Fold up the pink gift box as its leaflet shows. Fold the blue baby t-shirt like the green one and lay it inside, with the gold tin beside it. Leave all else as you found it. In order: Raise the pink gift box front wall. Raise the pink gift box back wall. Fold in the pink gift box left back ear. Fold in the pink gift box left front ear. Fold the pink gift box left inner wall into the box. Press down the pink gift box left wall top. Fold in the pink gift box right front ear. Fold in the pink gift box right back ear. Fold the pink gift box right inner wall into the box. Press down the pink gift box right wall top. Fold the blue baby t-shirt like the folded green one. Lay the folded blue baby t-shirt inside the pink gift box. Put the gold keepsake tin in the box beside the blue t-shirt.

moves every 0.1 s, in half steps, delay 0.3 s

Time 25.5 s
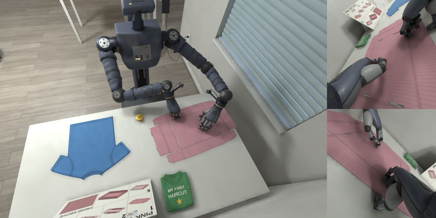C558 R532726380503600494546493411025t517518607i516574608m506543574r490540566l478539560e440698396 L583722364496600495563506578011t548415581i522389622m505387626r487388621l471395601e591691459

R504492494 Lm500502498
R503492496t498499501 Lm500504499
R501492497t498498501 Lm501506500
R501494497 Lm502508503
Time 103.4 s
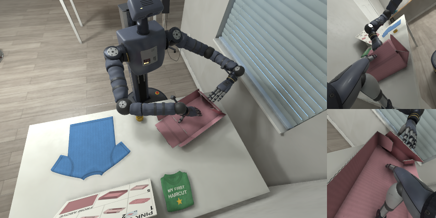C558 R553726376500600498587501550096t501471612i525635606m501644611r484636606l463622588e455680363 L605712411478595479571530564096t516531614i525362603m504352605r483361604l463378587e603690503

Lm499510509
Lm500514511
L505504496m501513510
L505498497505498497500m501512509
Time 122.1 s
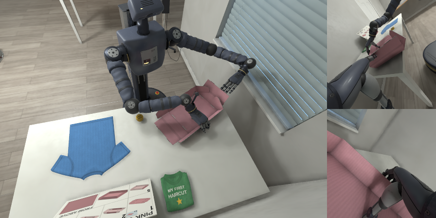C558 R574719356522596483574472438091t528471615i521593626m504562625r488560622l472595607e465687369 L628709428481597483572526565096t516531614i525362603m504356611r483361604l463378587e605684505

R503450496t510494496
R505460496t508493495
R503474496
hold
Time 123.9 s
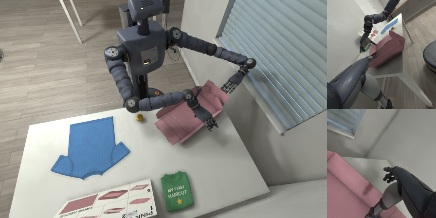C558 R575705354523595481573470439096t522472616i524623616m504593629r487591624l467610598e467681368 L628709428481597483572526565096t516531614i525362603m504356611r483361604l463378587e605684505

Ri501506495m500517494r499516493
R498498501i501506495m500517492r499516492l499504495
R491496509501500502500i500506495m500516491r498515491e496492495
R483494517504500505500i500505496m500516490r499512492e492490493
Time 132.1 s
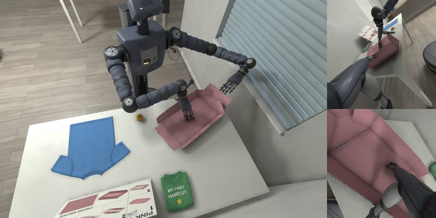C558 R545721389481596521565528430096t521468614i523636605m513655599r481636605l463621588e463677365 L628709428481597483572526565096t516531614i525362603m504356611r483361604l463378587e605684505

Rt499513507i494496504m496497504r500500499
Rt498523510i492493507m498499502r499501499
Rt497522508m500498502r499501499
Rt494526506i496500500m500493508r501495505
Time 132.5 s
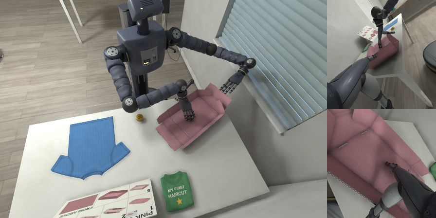C558 R545721389480596521566528430096t521469614i533642599m505654600r485637606l463621588e464677365 L628709428481597483572526565096t516531614i525362603m504356611r483361604l463378587e605684505

R498516496t491524505m501488512r501491508
Rt496522506m502486513r502488509
Rt503515504i498501499m503486513r501489508
Rt505511503i498501499m502487512r500492505
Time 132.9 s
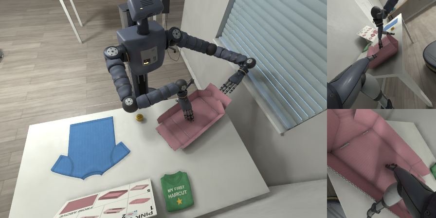C558 R545720390480595522566530431096t519482620i525635606m503655600r484638604l463621588e464677365 L628709428481597483572526565096t516531614i525362603m504356611r483361604l463378587e605684505

Rt507511502m501490510r499495503
hold
hold
Rt514503499m498500500r498503498
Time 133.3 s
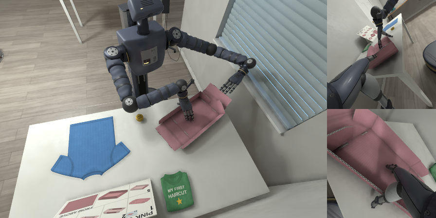C558 R546720388481596520566528431096t516502626i523635606m506650605r486632609l463621588e464677365 L628709428481597483572526565096t516531614i525362603m504356611r483361604l463378587e605684505

Rt516508500m497500500r497506496
Rt514512500m496500500r496507494
Rt510513500m496496504r496506495 L498504496
Rt505511499i500499501m497493507r496504496 L492510497499498503500
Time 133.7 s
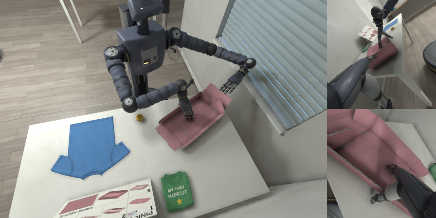C558 R545720389481596520567528431096t523509627i522635606m505651604r485632609l463621588e463677365 L628709428481597483572526565096t516531614i525362603m504356611r483361604l463378587e605684505

Rt496510500m498490510r499500500 L484512494497498504500
Rt487512500m498486513r502496503 L479508492497498504500
Rt487514500i500499501m502495506r503495504 L477498484497498504500
Rt493514499i499499501m504492509r504494505 L477488480
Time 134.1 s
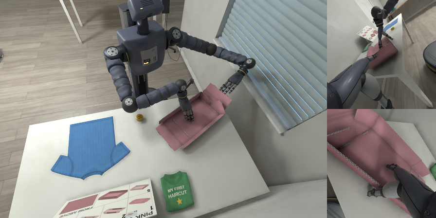C558 R545721389481596521567528431096t539521627i522637605m504654601r481640603l463621588e463677365 L627710428480596482571527565096t516531614i525362603m504356611r483361604l463378587e605684506

Rt501512499i497498502m507490511r505492506 L476484476m499500500
Rt504510498i496497502m508487513r505490508 L476486476m499500499
Rt504509498i495497502m508486513r504489508 L477490473
Ri496499500m507486513r502490508 L477492473m500499498
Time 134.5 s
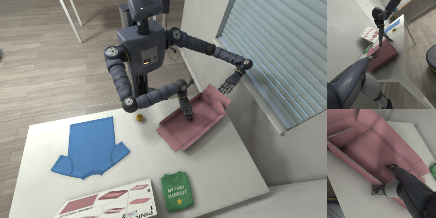C558 R545721389481596520566528431096t527528627i521637605m502654600r483637605l463621588e464677365 L623710426479596480570529565096t516531614i525362603m504356611r483361604l463378587e604686507

L478496477m500497497
Rm496498502r496502498 L479500479m501496497
Rm493497503r493504496 L480504481
Rm491495504r491505495 L480506481m502499501
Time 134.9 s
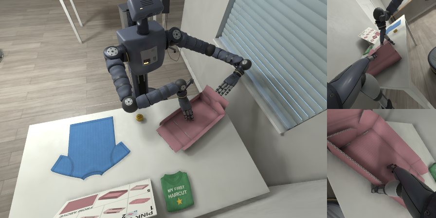C558 R545720389481596520566527430096t531532626i516634606m507652603r487633608l463621588e463677365 L616706421479596480570529565096t516531614i525362603m504358611r483361604l463378587e604686506

Rt500507499i499500500m492493506r492503496 L482506480m502501503
Rt499510498i499499500m495490509r495500499 L482506480m502503504
Rt498514497m497487512r502497503 L483510482m501505504
L481514482m500499499
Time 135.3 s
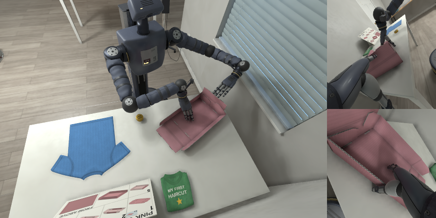C558 R545721389481596520567528431093t531536626i515635605m503654601r482637605l463621588e464677365 L612706417479596480570529565096t516531614i525362603m504354609r483361604l463378587e604688505

Rm504496506r510496505l498499501 L481516482m500495494
Ri499499500m506495507r513493506 L483520483m499495494
Rm508495507r513491507 L484522485m499495494
Rt497510496m507489512r512488508l499500499 L486524484m499497495
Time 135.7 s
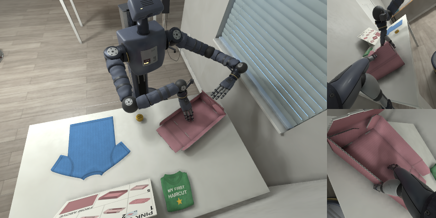C558 R545721389481596521567528431085t529544625i514634605m502653601r478637604l464621588e463677365 L608707414478595480569530565096t516531614i525362603m505356612r483361604l463378587e603689503

Rt495513495m506489511r507489507 L490522487m500501499
Rt493515493m505495506r502490507 L493518490m501504503
Lm501507508
L500508496m502505507
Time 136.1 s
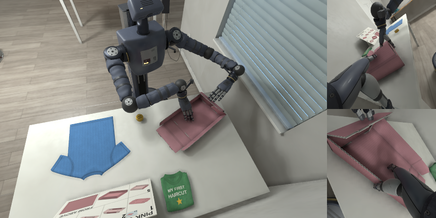C558 R545721389481596520566528430084t530545624i514633605m505655601r488636606l462620589e463677365 L605710411478595479569530565096t516531614i525362603m504353607r483361604l463378587e602692502

Lm502505507
Lm503506507
Lm503509508
Lm503507505
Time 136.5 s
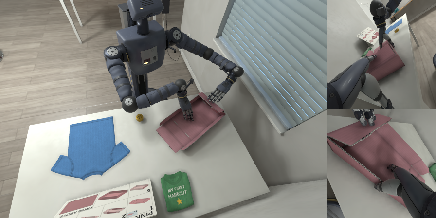C558 R545721389481596520566527430082t528546623i515633606m505654602r490635607l462618591e463677365 L603712410478595479569531565096t516531614i525362603m504354609r483361604l463378587e602692502

Lm502499499
Lm501495494
L502508499m501495494
L501508497m500495493e504492503
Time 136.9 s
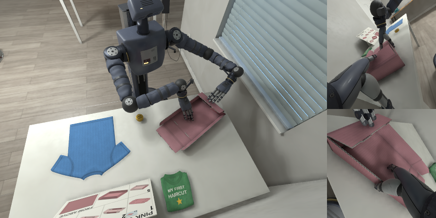C558 R545721389481596519566527430082t528546623i515633606m505654602r490635607l462618591e464677365 L603712410478595479569531565096t516531614i525362603m505356612r483361604l463378587e602693502

L501508497m499498497e503494501
L501510497m499504503
L501514497m499510509
L501516497
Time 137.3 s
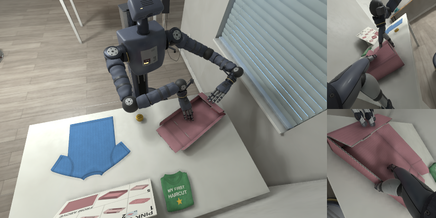C558 R545721389481596519566527430082t528546623i515633606m505654602r490635607l462618591e464677365 L603713410478595479569530565096t516531614i525362603m505351606r483361604l463378587e602692502

L501516497m499509508
L504516498
L504514498
Li501498497
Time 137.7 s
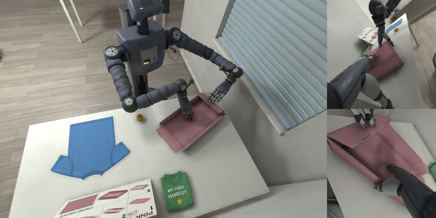C558 R545721389481596519566527430082t528546623i515633606m505654602r490635607l462619591e464677365 L603714410478595479570531565096t516531614i525362603m504350605r483361604l463378587e602692502

Li502495494
Li503495494
Li502495494
Rt501482504i500500499m499504495r491500500l499503496 Li500499499
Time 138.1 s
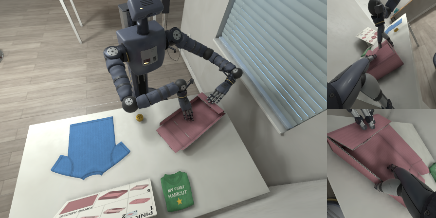C558 R545721389481596520566527430082t528546623i515633606m505654602r490635607l462619590e464677365 L603715410478595478570531565096t516531614i525361603m504351605r483361604l463378587e602693502

Rt503474503i500500499m498505493r488500499 Li499501502r500501501
Rt503470503i500500501m498505493r488500499 L504510500i499502503
Rt502464498i500500501m499504493r488498501 Li499504503r500502501
Rt499467496m501498503r489496503
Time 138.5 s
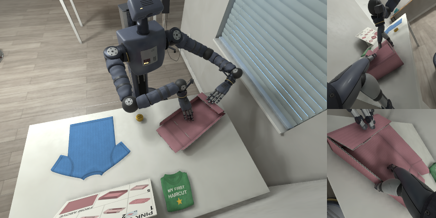C558 R545721389481596520566527430084t528545624i515633605m505655601r489635607l462619590e464677365 L603715410478595478570531565096t516531614i527358600m504351605r483361604l463378587e602693502

Rt503469493m501496505r493494505 Li499499499
Rt508474491m501497504r499492507 Li500495494
Rt515484492m502496505r504492507 Li499495494r500499500
Rt510491495m502491510r508491508 Li500495494r500501502
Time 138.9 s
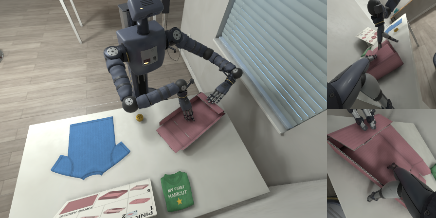C558 R545721389480596521567529431096t531503626i515634605m503659595r479637605l461619590e464677365 L603715410478595478570531565096t516531614i526363604m503351605r483362604l463378587e602693502

Rt503497498m502489512r511490508 Li500498498r500502503
Rm501488512r511489507 Li501500500r500501502
Rt498499500m499487513r510493504 Li500502502r500500501
Rt499500500m496486513r508497501 Li500503503r500500499
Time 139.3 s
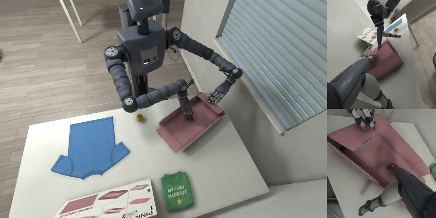C558 R545721389480596520567528431096t543479617i515633606m505655600r482636607l462620590e464677365 L603715410478595478570531565096t516531614i525360601m504351605r483362604l463378587e602693502

R496516506m493486513r505498500 Lr499495494
R496510506m491486512r500499499
R495502504m490486512r494501499 Li500501501
R495488503t501500500m491486512r488503498 Lr499495494
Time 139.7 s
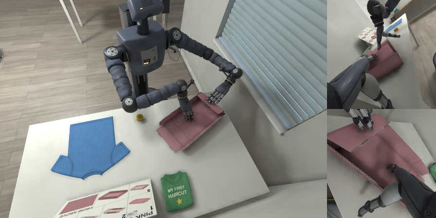C558 R545720388481596520566528430096t542477616i516633606m507652603r488633609l462620590e464677365 L603715410478595478570531565096t516531614i525361602m504351605r484362605l463378587e602693503

R496472500507500506500m495487511r492503499 Li500502502r499495494
R502454495504494505500m501493506r499501500 Li500503503
R512442488501486502500t499498499m507505496r504499501 Li500503502r500497496
R519448484499484498500t499495498m507510491 Li500501501
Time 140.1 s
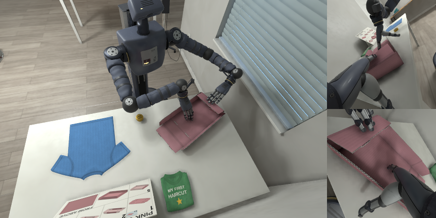C558 R545719389480596521566529431096t541478616i515633606m500649606r486634607l462620590e464676365 L603716410477595478570531565096t516531614i525362603m504351605r483360603l463378587e602693503

R527458477498486496500t501496498m505510491 Li500500499
R538468469497488495500t503498499
R550474466497488493500 Li500501500
R560482463495488494500t502500500m500501499 Li500501501
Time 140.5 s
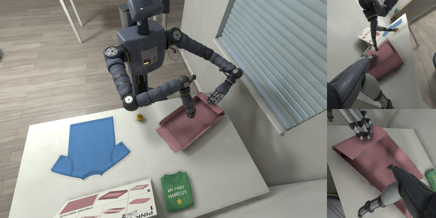C558 R547708387477595521571531437096t542476616i515633606m502645610r484635607l462620589e466670365 L603716410477595479570531565096t516531614i526363604m504352606r483359602l463378587e602693502

R567484460495490494500
R572486460495490494500t501499499 Li500503504
R574490459495490494500e544478528 Li499505506
R571494458494490492500e547476529
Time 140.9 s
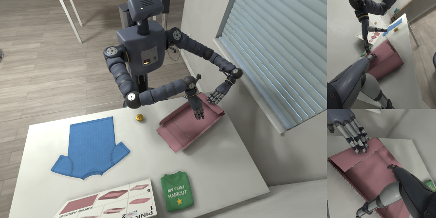C558 R557702379479597516578526443096t545475615i515633606m504650605r484635607l462620589e471667367 L603716409477595479570531565096t516531614i526363603m504352606r483359602l463378587e602693502

R567500460494488492500e540474530
R562512462495486489500e537480527 Li500498498
R555518466495488489500e532482525 Li501495495
R540520472496490491500e524486518
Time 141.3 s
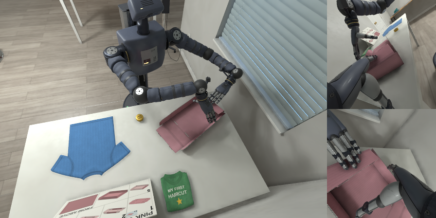C558 R570700371482598512583522448096t546474614i515633606m504651605r484635607l461620589e481662373 L603715410477595479570531565096t516531614i525364605m504352606r483359602l463378587e602693502

R526516481497494493500e515490513 Li501495494e500500500
R513508490 Li500497497
Li499500500
hold
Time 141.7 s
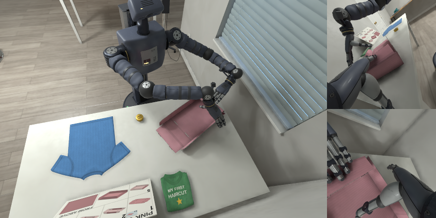C558 R583703363487599507589514456096t546474614i515633606m504651605r484635607l461620589e488658378 L603716409477595479570531565096t516531614i526361603m504353607r483359602l463378587e602693502

Li500502502
hold
Li500502502
R502502499
hold
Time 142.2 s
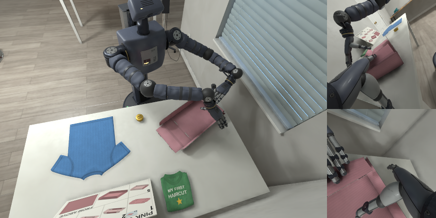C558 R585704362489599506589512457096t546474614i515633606m504651605r484635607l461620589e489657379 L603716410478595479570531565096t516531614i526362603m504353607r483359602l463378587e602693502

R502502499500498500500
hold
R500500500l500501498
hold
R500500500t498501501i500498502m500499501
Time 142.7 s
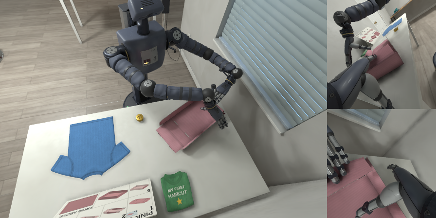C558 R585704362489599506590512457096t546474614i515633606m504651605r484635607l461621589e489657379 L603716410478595479570531565096t516531614i525362604m504353607r483359602l463378587e602693502

Rt491504504i502491508m500492507r500498502
Rt485508506i504487511m500481514r502490507l501499502
Rt480511507i505479514m500466517r503481511l505493507
Rt479510505i504485509m500467513r503480511l508489510
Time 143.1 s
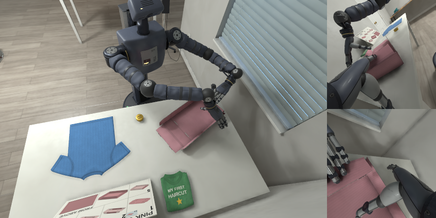C558 R585704362489599506590512458096t545474615i515632607m504650605r484635607l462619590e489657379 L603716410478595479570531565096t516531614i525362604m504353607r483359602l463378587e602693502

Rt485507503i502486507m500478507r502483507l508487510
Rt491503501m500488502r501489504
hold
Rt499500500r500498501
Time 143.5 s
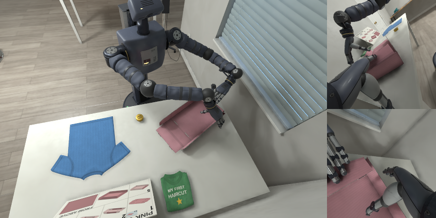C558 R585704362489599506590512458096t521486622i521612621m504614624r487615619l468611598e489657379 L603716410478595479570531565096t516531614i525362604m504353607r483359602l463378587e602693502

R502506499499500498500
R504514498
R502524499496502495500
R502528499495502494500
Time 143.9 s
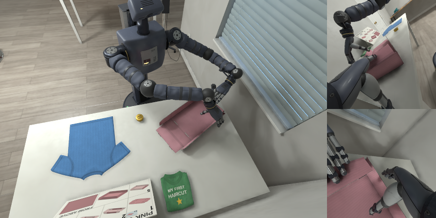C558 R585704362489599506590512457096t515488623i521606624m504606625r488607622l471605602e489657379 L603716410478595479570531565096t516531614i525362604m504353607r483359602l463378587e602693502

R497526504497500495500
R493520510
R492512515
R491506513
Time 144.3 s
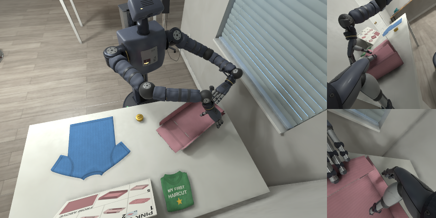C558 R586709362493600503590508456096t515488623i521606624m504606625r488607622l471605602e487660378 L603716410478595479570531565096t516531614i525362604m504353607r483359602l463378587e602693502

R491502513
R491502513500500500500
R493502510i501497501
R496504506
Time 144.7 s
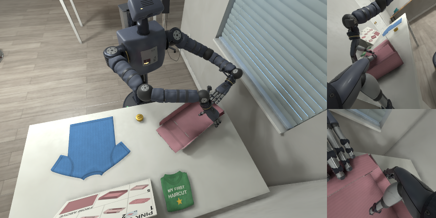C558 R584711364494600503590507457096t515488623i521608623m504606625r488607622l471605602e485662375 L603716410478595479570531565096t516531614i525362604m504353607r483359602l463378587e602693502

R498504505
Ri501497501
hold
Ri501496501
